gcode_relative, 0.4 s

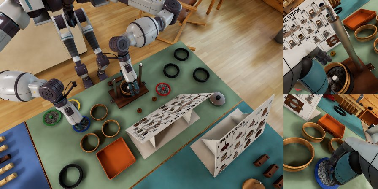R 745 -247 29, 0 0 -100, 100 8 0, 2, tips 21 48 153, 34 66 154, 8 75 154. L 694 91 88, 0 0 -100, -100 -8 0, 109, tips 22 6 153, 34 -124 156, 9 -123 154. Base. Camera 1147 -133 937, -37 27 -89, 51 86 5

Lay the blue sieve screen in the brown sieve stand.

T1 G91 G1 X0.0 Y0.0 Z0.0 A0.0 B0.0 C0.0 S0.0
T2 G91 G1 X-50.9 Y1.0 Z25.1 A-0.1 B0.4 C7.9 S118.6
T2 M100 (thumb) 0.0 6.3 -2.0
T2 M100 (index) 0.0 -3.4 -1.7
T2 M100 (middle) 0.0 -5.3 -0.1
